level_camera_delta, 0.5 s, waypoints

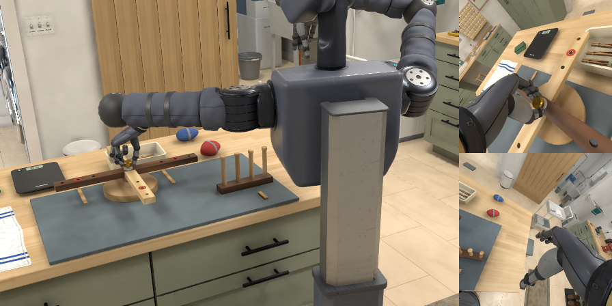R 205 419 1817, 0 100 0, -16 0 99, 96, tips 15 -12 123, 21 106 124, 4 106 125, -13 107 122, -28 104 102. L -372 753 1785, 0 100 -1, 99 0 -12, 22, tips 15 -27 124, 24 -64 125, 6 -64 125, -10 -40 59, -21 -40 53. Base. Camera 1771, -2 38 92, 100 5 0

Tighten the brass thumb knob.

R499500499500500500500 L500500500500611500485t501484496i499506499m500505498r500499499l500499499 B500500500
